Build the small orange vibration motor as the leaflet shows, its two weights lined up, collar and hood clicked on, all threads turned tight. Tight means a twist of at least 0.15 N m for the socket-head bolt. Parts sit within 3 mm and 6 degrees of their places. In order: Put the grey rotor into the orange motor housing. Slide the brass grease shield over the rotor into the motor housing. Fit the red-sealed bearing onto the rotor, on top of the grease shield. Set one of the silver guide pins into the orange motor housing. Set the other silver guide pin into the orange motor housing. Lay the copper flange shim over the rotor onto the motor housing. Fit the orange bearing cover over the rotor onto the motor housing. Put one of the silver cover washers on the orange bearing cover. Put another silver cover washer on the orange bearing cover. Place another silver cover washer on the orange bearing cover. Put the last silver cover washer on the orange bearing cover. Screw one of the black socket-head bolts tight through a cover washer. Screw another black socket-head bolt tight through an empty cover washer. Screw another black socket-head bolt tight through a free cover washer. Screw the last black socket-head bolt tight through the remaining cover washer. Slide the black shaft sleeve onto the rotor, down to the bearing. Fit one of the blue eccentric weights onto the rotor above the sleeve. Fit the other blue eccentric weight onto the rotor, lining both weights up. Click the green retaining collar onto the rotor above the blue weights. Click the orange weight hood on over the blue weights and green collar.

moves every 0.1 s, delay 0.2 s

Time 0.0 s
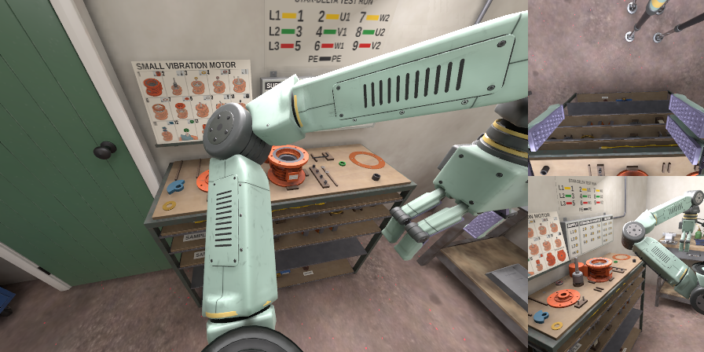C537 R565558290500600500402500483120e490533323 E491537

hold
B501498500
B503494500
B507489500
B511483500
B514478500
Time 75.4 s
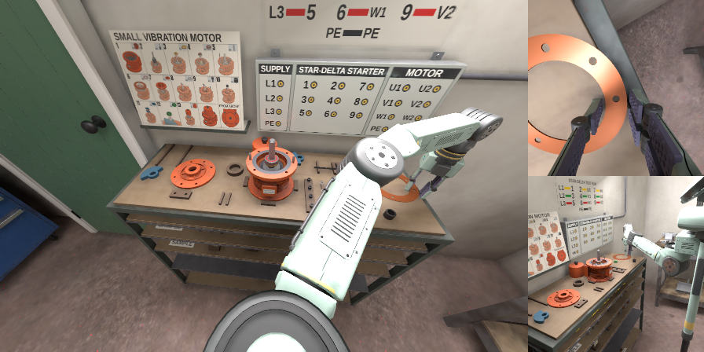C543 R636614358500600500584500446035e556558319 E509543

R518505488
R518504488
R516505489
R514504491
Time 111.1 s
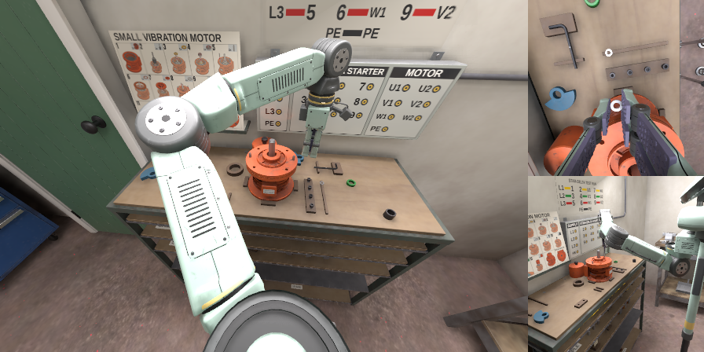C543 R534577369501600499489499401014e464537317 E509543

R472495518500458500500e492504497
R475504517500459500500e493501496
R479510514500460501500
R488518508500469501500
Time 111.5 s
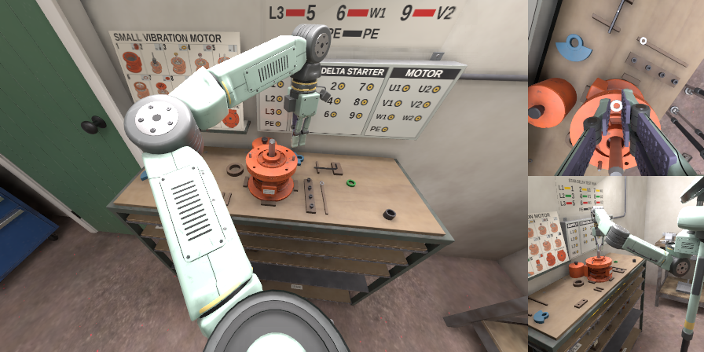C543 R523574376501600499550499414014e461536314 E509543

R496523503501480500500
R499516500501490500500
R500506499500497500500
hold
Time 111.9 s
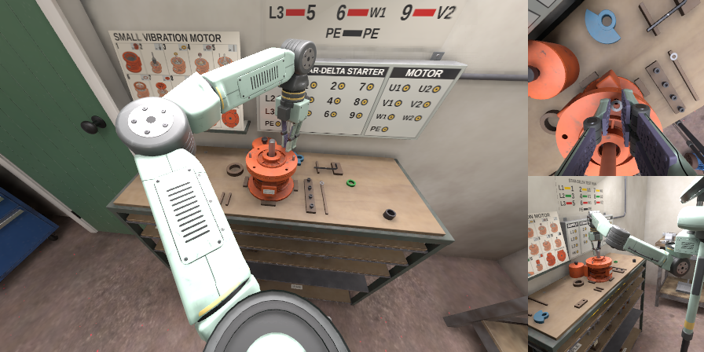C543 R520582378500600500576500435014e458537313 E509543

hold
R500502501
R500504501
hold
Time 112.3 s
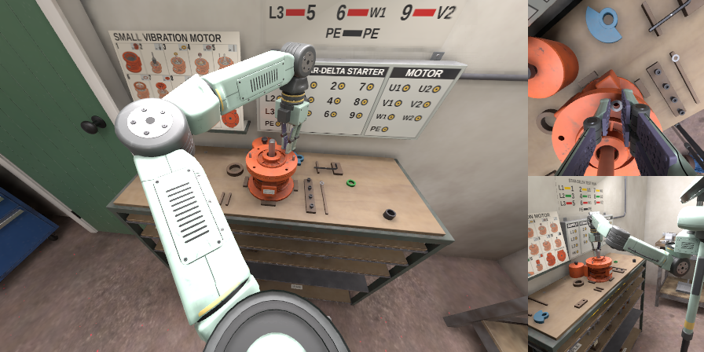C543 R520583378500600499576499435014e459538314 E509543

hold
hold
R500500500500500500506
hold
hold
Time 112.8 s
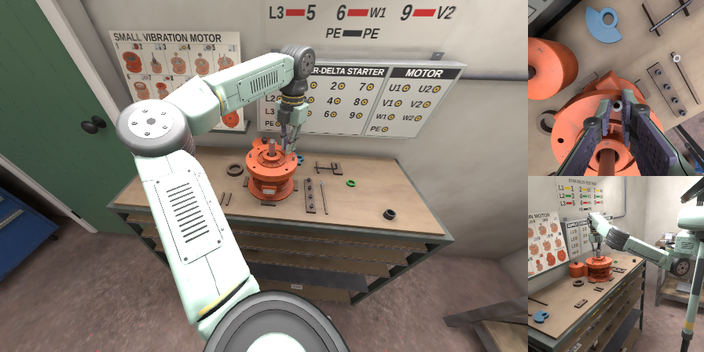C543 R520583378500600499576499435014e458538314 E509543

hold
hold
hold
R500491500
R501481500500499500513
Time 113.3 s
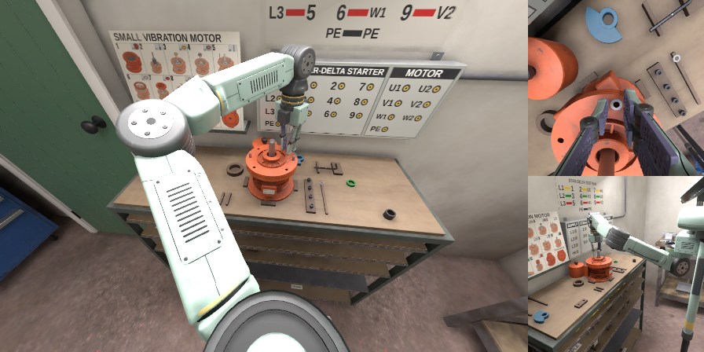C543 R520583378500600499576499435020e459538314 E509543

R505477498500495500500e507496502
R512479496500491500500e509500506
R525490492500487500500e513499507
R539502487500484500500e517498509
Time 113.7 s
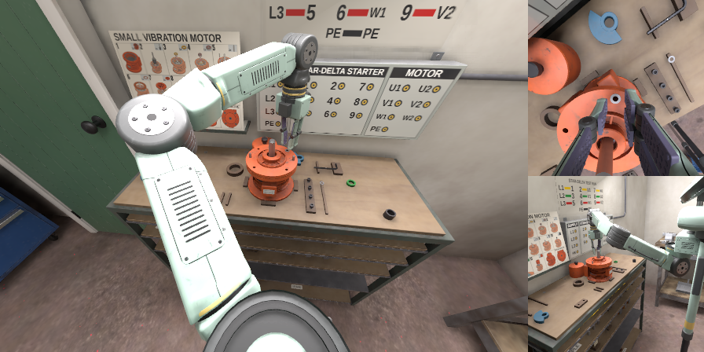C543 R521576377500600499579499439029e461536315 E509543

R540518486500484501500e515510514
R535530488500484501500e511516514
R530537490500484500500e508514511
R529538490500484499500
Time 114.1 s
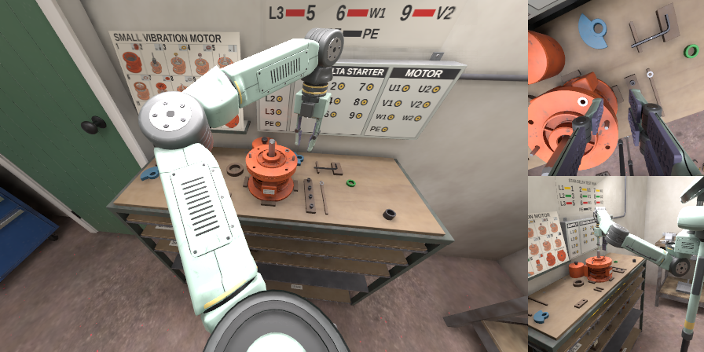C543 R537579373500600499591500459033e468539320 E509543

R529539489501484499500
R526539491501484500500
R519533494500489500500
R512526496500493499500
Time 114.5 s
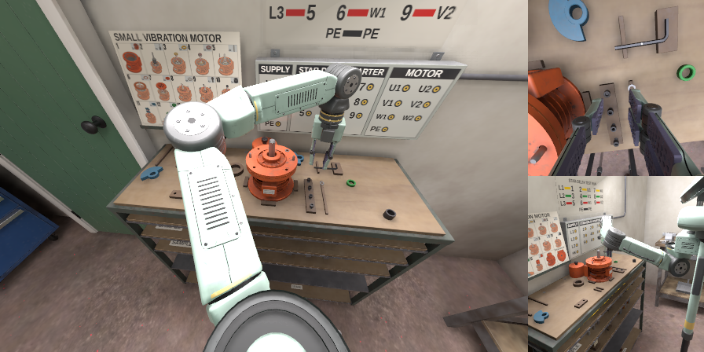C543 R549596368500600500598500482033e472543324 E509543

R505515498
hold
hold
hold
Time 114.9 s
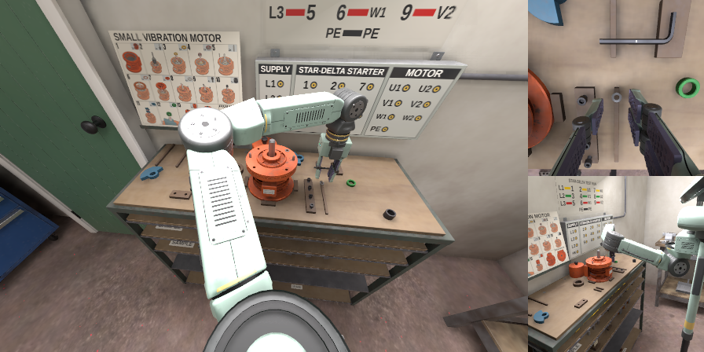C543 R554605367500600500600500491033e473546326 E509543

R499509500500500500489
R499517500
R500518500
R500514500
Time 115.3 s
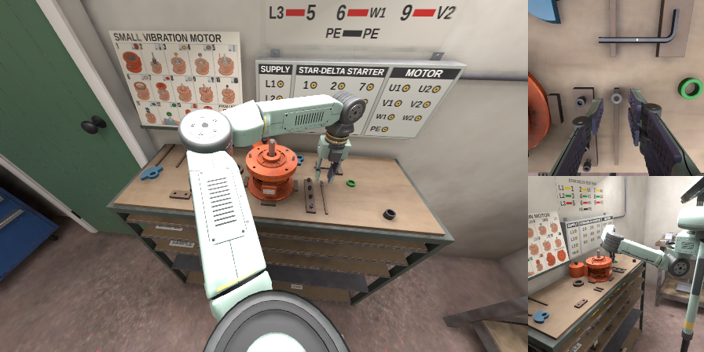C543 R554609367500600500600500491029e473547326 E509543

R500508499
hold
hold
hold
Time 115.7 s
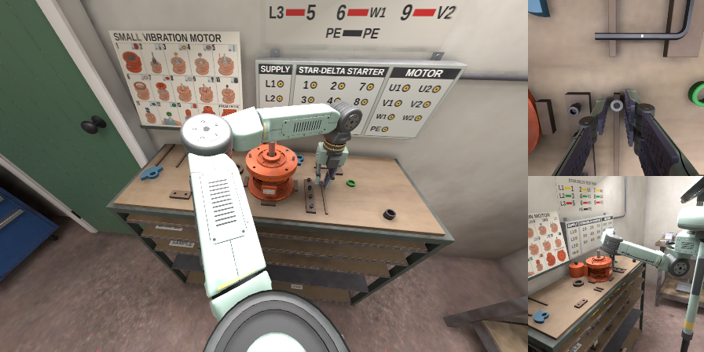C543 R554613367500600500600500491022e473549327 E509543

R500500500500500500490
hold
hold
hold
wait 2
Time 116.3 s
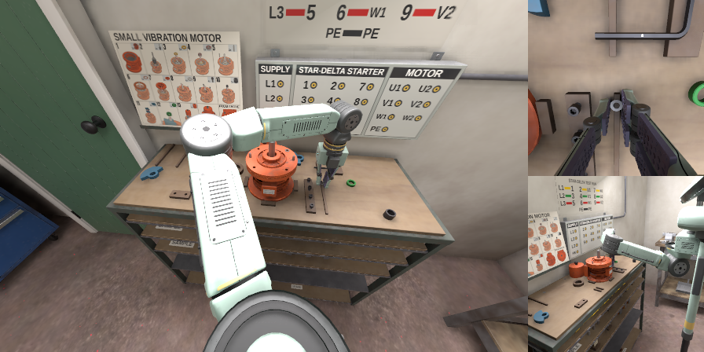C543 R554613367500600500600500491014e473549327 E509543

hold
hold
R500488500
R500475500500498500500
R499463500500496500500e502492498
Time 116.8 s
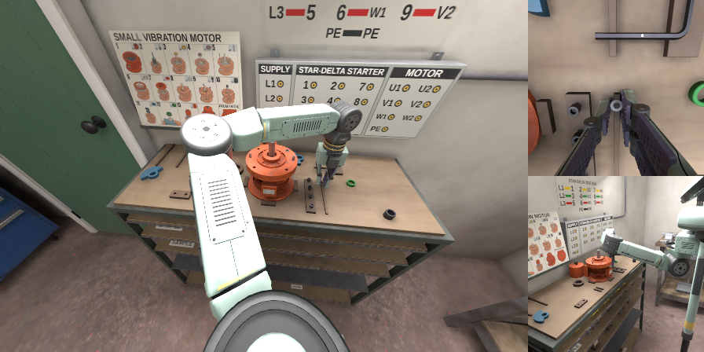C543 R554611367500600500600500491014e473548326 E509543

R497458499500495500500e501496499
R489456497500494500500e495490494
R480458493500494500500
R471464489500494500500
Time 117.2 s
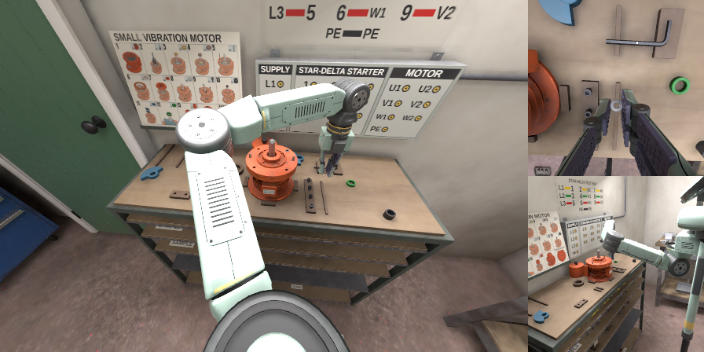C543 R552594366500600501600500498014e472544324 E509543

R465472487499494501500
R461481486499494501500
R458487484500494500500
R456494483500494500500
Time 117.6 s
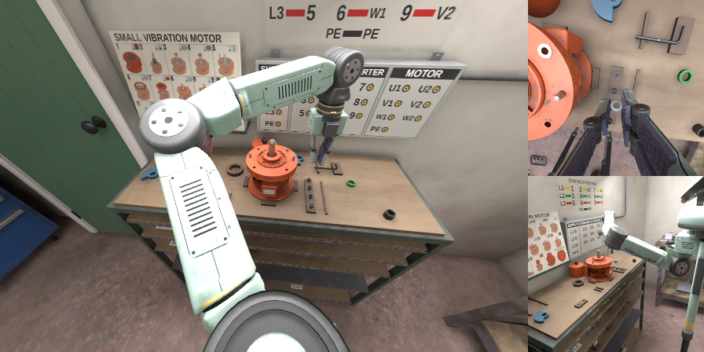C543 R537581360500600501600500507014e461538315 E509543

R457499484499494500500
R467507488499495500500
R479511493
R490509497499499501500
